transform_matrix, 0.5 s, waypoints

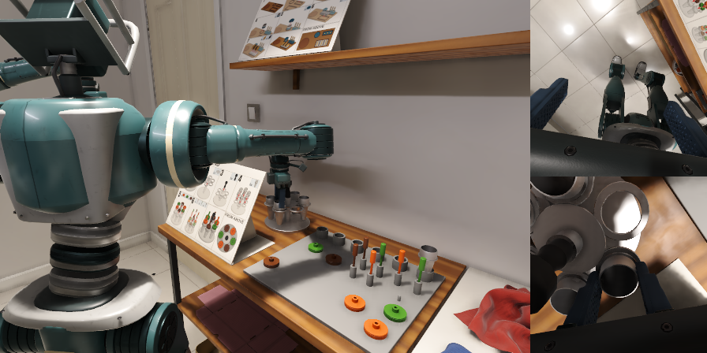R 481 -397 110, -1 0 -100, -95 -32 1, 39. L 309 170 389, 0 0 -100, 0 -100 0, 110. Base. Camera -552 -432 511, 96 8 -28, 8 -100 -1
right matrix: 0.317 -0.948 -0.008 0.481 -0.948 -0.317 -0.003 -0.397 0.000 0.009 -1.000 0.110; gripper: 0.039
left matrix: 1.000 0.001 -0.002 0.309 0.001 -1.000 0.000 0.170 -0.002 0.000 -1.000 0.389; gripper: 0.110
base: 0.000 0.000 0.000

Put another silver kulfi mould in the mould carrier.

right matrix: 0.318 -0.948 -0.007 0.480 -0.948 -0.318 -0.003 -0.397 0.000 0.007 -1.000 0.106; gripper: 0.051
left matrix: 1.000 0.000 -0.001 0.309 0.000 -1.000 0.000 0.170 -0.001 0.000 -1.000 0.389
base: 0.000 0.000 0.001
